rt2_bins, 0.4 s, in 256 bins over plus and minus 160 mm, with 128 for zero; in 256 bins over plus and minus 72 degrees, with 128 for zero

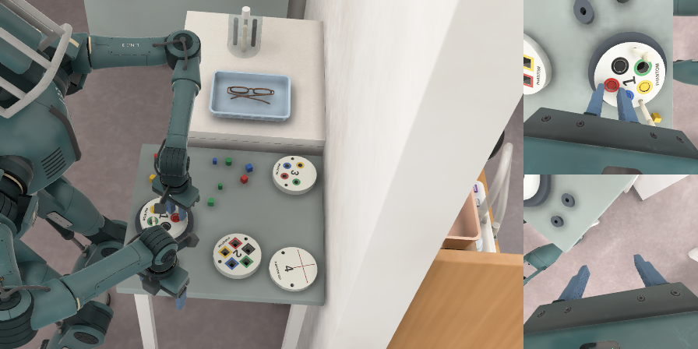R 412 -270 969, 1 1 -100, 91 -42 0, 80. L 386 4 873, 1 0 -100, -90 44 -1, 24. Base. Camera 616 -941 2347, -2 60 -80, 99 12 7

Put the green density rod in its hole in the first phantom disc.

0 128 128 128 128 128 128 69 159 197 127 128 128 153 181 128 128 128
